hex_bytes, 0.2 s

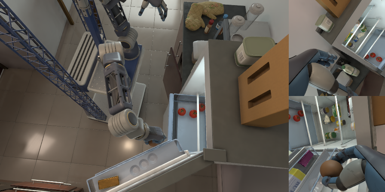R 37 719 66, 1 92 -38, 97 8 22, 37, tips 13 14 104, 20 63 106, 5 63 105, -8 36 47. L 32 556 558, 0 100 0, -97 0 23, 81, tips 13 10 103, 18 -89 104, 3 -89 105, -11 -90 102. Camera 1413, 0 94 34, 100 0 0

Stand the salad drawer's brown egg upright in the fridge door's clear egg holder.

6926CA87F7C37A677EB95800800800800800800800800800800800800804800800800800800000800800800800800800800800800800800800
